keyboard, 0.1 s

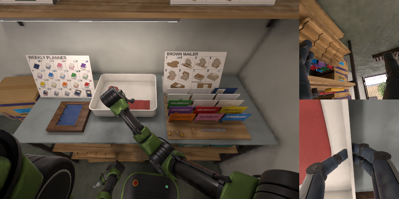R -165 646 401, 1 100 -1, -1 -1 -100, 0, tips 0 -7 144, 12 7 146, -12 7 146. L -349 1062 88, -48 87 14, -52 -16 -84, 126, tips 0 75 145, 12 -74 147, -12 -74 147. Base. Head 6 53. Camera 1522, 0 80 61, 100 0 0

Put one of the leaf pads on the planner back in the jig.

R> d1 w11
